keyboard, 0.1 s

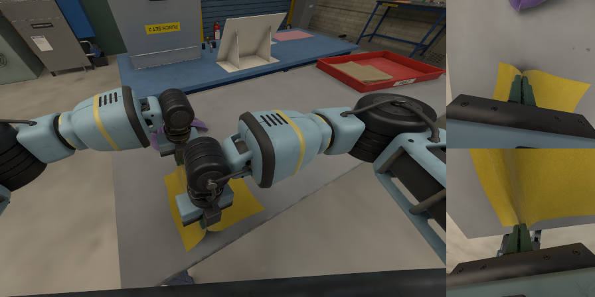R -45 419 129, -8 99 -13, 88 13 45, 3. L -142 419 321, -16 99 3, 89 13 43, 3. Base. Head -3 48. Camera 487, 0 74 67, 100 0 0

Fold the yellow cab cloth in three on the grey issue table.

R> d1 L> d1 w1
